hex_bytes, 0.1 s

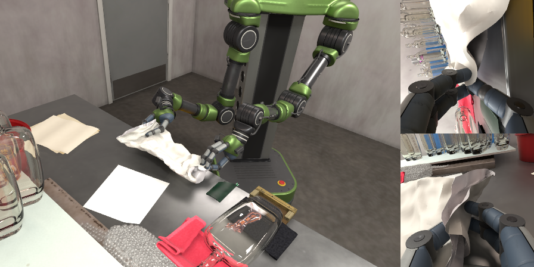R -152 601 901, -42 18 -89, -89 8 44, 0, tips 0 -6 146, 12 5 148, -12 5 147. L 66 605 740, -74 23 -63, 30 95 -1, 0, tips 0 8 145, 12 -3 146, -12 -2 147. Camera 1403, 4 55 84, 100 -7 0

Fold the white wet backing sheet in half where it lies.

7E680581D8147F5791FFF80080080080080080080080080080480D8037D37EE7FFFFF800800800800800800800800800
